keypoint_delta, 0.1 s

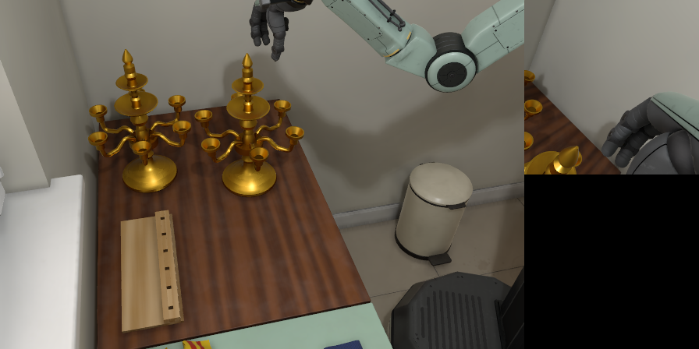R 18 584 1082, -5 100 3, -44 -5 90, 50, tips 19 22 149, 31 91 149, 8 91 150, -14 48 80. Base. Camera 1009, 0 68 74, 100 0 0

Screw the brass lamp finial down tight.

R537500487500500507485496497t500499500i500500500m500500500r500500500 B500500500
